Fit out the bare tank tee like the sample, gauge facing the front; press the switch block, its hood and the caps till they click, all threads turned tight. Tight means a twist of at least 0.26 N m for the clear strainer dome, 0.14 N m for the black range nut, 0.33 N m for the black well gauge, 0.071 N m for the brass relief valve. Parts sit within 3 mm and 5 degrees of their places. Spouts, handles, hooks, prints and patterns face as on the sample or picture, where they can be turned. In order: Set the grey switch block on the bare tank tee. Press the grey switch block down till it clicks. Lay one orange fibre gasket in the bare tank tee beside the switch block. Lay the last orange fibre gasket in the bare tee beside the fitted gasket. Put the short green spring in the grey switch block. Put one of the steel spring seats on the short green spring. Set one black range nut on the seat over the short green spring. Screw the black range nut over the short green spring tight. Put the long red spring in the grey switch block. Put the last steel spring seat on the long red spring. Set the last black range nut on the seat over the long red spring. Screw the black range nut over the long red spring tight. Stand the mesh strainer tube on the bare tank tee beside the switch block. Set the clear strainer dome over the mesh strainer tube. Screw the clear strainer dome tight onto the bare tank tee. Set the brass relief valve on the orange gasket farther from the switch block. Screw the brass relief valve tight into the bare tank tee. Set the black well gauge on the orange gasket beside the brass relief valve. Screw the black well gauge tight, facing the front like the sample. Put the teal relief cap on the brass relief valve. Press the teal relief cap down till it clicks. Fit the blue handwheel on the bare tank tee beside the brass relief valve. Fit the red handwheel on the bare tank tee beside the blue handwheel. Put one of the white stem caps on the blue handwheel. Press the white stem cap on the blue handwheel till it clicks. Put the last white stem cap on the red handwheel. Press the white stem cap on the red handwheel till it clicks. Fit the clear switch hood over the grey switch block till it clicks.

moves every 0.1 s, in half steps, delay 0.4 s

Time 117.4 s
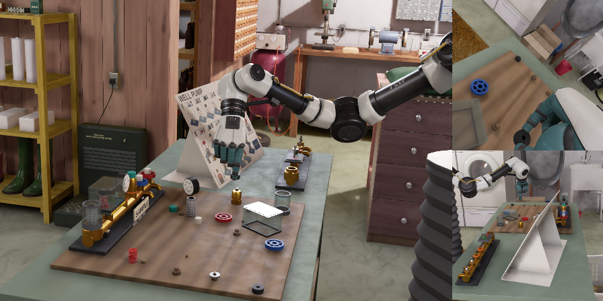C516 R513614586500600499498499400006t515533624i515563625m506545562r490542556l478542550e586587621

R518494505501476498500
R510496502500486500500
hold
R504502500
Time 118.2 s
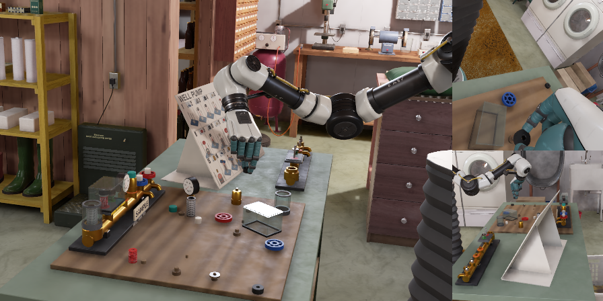C516 R520611589500600499535499406006t515533624i515563625m506545562r490542556l478542550e584585620

B495489488
B492484482
B488479477
B485474471
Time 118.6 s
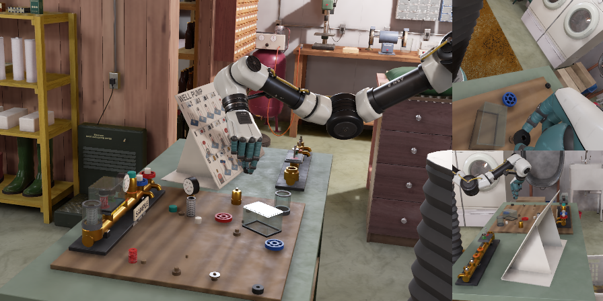C516 R520611589500600499535499406006t515533624i515563625m506545562r490542556l478542550e584585621

B484470467
B482468464
B481466462
B480465460
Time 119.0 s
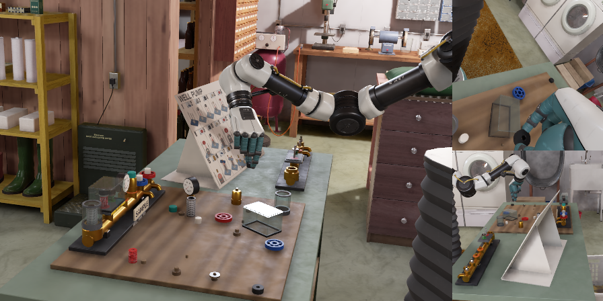C516 R523611600500600499531499405006t515533624i515563625m506545562r490542556l478542550e589585632

B480465460
B479465460
B481467462
B482468464
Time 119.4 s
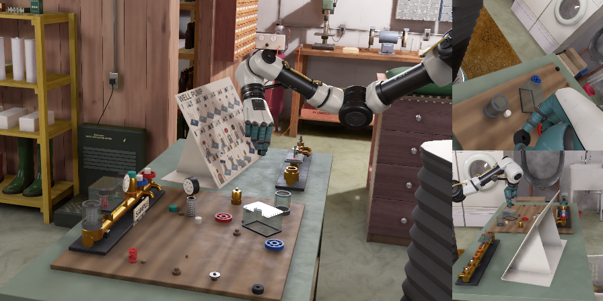C516 R533611634500600499520499402006t515533624i515563625m506545562r490542556l478542550e601585655

B484471468
B486475473
B489480477
B492485483
